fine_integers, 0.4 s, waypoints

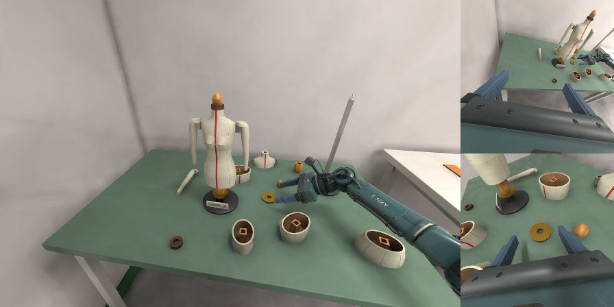R 609 -248 771, 42 74 -52, 87 -50 -1, 82. L 333 410 1023, 77 -45 -44, -47 -88 8, 110. Base. Head -6 29. Camera 120 -10 1215, 87 -9 -48, -10 -99 0
60887,-24802,77086,-20637,-11841,-11431,8156,33266,40980,102270,23643,-5248,14349,11000,0,0,0,-1048,5058

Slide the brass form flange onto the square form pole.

63115,-21788,73532,-20675,-11971,-11536,8156,33271,40980,102266,23641,-5246,14349,11000,3,7,3,-1049,5058
